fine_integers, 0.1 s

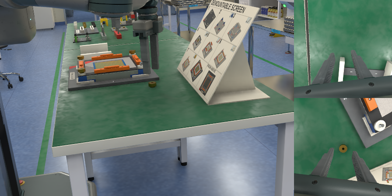R 518 -230 68, 0 0 -100, 63 78 0, 52. L 478 455 130, 0 -1 -100, 24 -97 1, 46. Base. Camera 299 -1424 385, 15 93 -33, 98 -19 -7
51820,-23035,6797,-10421,-29623,-4,5173,47829,45515,12972,31136,3712,17,4600,0,0,0

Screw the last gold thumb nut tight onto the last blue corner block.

51856,-23058,5925,-10431,-29626,-4,5173,47837,45487,12982,31139,3712,15,4600,2,0,0
